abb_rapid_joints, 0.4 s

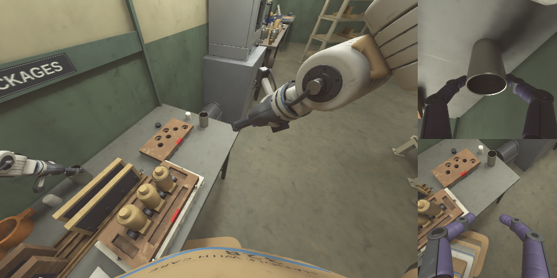R joints 138 24 -100 136 -70 2 -80, 376 -134 429, 56 14 -82, 26 -97 1, 40, tips 0 -28 146, 0 28 147. L joints 69 54 -109 36 -30 22 -1, 484 615 88, 42 0 -91, 1 100 0, 58, tips 0 37 146, 0 -38 147. Torso joints 580. Base. Camera 96 -4 689, 67 -6 -74, -8 -100 0
T_ROB_R: MoveAbsJ [138.0,23.5,-100.2,136.1,-70.4,1.7,-80.1], vmax, fine, tool0;
T_ROB_R: g_MoveTo 39.9;
T_ROB_R: Set_thumb [0.0,-28.3,146.4];
T_ROB_R: Set_index [0.0,28.2,146.7];
T_ROB_L: MoveAbsJ [69.3,53.7,-108.6,36.4,-30.2,21.6,-0.5], vmax, fine, tool0;
T_ROB_L: g_MoveTo 58.5;
T_ROB_L: Set_thumb [0.0,36.8,145.9];
T_ROB_L: Set_index [0.0,-38.3,146.5];
Set_torso [579.8];
Set_base [0.0,0.0,0.0];

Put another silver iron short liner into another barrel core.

T_ROB_R: MoveAbsJ [138.0,23.7,-100.2,136.3,-70.4,1.7,-80.0], vmax, fine, tool0;
T_ROB_R: g_MoveTo 40.2;
T_ROB_R: Set_index [0.0,28.0,146.2];
T_ROB_L: MoveAbsJ [76.1,58.4,-109.8,43.8,-35.1,20.7,-4.8], vmax, fine, tool0;
T_ROB_L: g_MoveTo 43.5;
T_ROB_L: Set_thumb [0.0,3.9,134.9];
T_ROB_L: Set_index [0.0,7.8,129.1];
